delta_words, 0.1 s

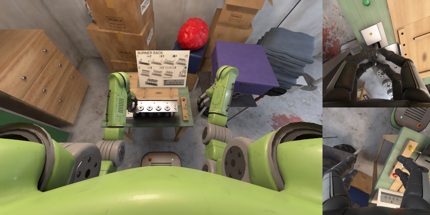R 325 646 392, 0 100 0, -94 0 -35, 98, tips 18 -57 147, 18 56 147, -18 56 147, -18 -57 147. L -194 635 338, 0 100 0, 38 0 93, 7, tips 19 16 146, 18 -7 145, -18 -16 147, -18 6 145. Base. Head 0 62. Camera 789, 0 88 47, 100 0 0

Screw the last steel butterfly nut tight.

R right 0 open 1t500500500i500500500m500500500r500500500 L up 1 cw 15 close 7t500500500i500510496m500500500r500491496 B500500500
